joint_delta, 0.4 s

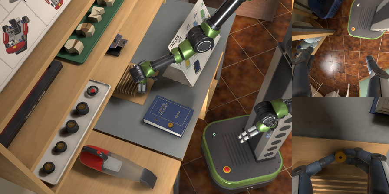R joints -6 30 45 -35 -96 -58, 590 -234 8, 0 0 -100, 39 92 0, 19, tips 0 -20 129, 12 16 131, -12 16 131. L joints 1 -51 132 0 -105 1, 137 222 73, 28 1 -96, -96 -3 -28, 126, tips 0 75 145, 12 -74 147, -12 -74 147. Torso joints 771. Base. Camera 670 798 1485, -4 -55 -84, -98 19 -8

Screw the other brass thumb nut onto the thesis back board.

R500500498502504501481t500519487i500485491m500485491
